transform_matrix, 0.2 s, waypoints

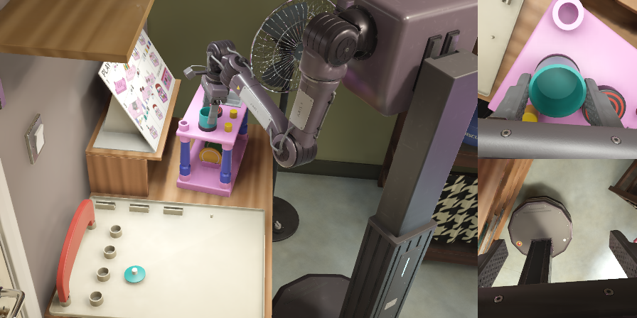R 410 -170 1220, 0 0 -100, 0 -100 0, 110. L 436 320 1036, 4 14 -99, 97 -24 0, 55. Base. Camera -754 1027 1995, 64 -45 -63, -53 -85 7
right matrix: 1.000 -0.001 -0.002 0.410 -0.001 -1.000 0.000 -0.170 -0.002 0.000 -1.000 1.220; gripper: 0.110
left matrix: 0.238 0.970 0.039 0.436 0.960 -0.242 0.143 0.320 0.148 0.003 -0.989 1.036; gripper: 0.055
base: 0.000 0.000 0.000

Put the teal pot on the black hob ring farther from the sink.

left matrix: 0.245 0.969 0.039 0.437 0.958 -0.248 0.143 0.320 0.148 0.003 -0.989 1.036; gripper: 0.067
